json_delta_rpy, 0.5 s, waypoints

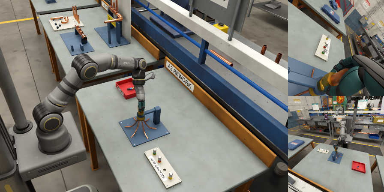R 502 6 164, 1 0 -100, -41 -91 -1, 27, tips 14 19 104, 21 58 105, 5 58 105. Base. Camera 55 -862 1024, 37 69 -63, 89 -45 3

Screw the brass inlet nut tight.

{"arm": {"position": {"x": 0.5, "y": 0.2, "z": -0.1}, "rotation": {"roll": -0.4, "pitch": 0.6, "yaw": -10.9}, "grip": 0.41, "thumb": {"thumb_x": -0.4, "thumb_y": -3.5, "thumb_z": 0.0}, "index": {"index_x": 0.1, "index_y": 2.6, "index_z": 0.1}, "middle": {"middle_x": 0.1, "middle_y": 3.5, "middle_z": 0.4}}, "base": {"forward": 0.0, "left": 0.1, "turn_left": 0.0}}
